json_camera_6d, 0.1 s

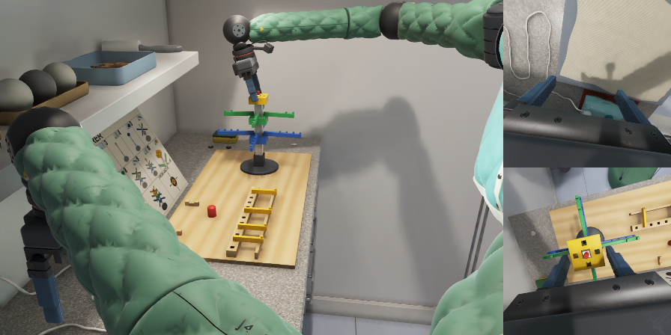R 15 -234 1481, 28 90 34, -16 39 -90, 68. L -243 161 640, 2 92 40, -14 39 -91, 110. Base. Camera 642, -2 -92 -40
{"right": {"position": [0.015, -0.234, 1.481], "rotation": [0.946, -0.199, -0.256, -0.162, 0.394, -0.905], "gripper": 0.068}, "left": {"position": [-0.243, 0.161, 0.640], "rotation": [0.991, 0.034, -0.133, -0.136, 0.395, -0.909], "gripper": 0.110}, "base": [0.000, 0.000, 0.000]}

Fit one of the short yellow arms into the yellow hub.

{"right": {"position": [0.006, -0.251, 1.464], "rotation": [0.947, -0.194, -0.255, -0.162, 0.398, -0.903], "gripper": 0.068}, "left": {"position": [-0.243, 0.162, 0.640], "rotation": [0.991, 0.034, -0.133, -0.136, 0.396, -0.908], "gripper": 0.110}, "base": [0.000, 0.000, 0.000]}
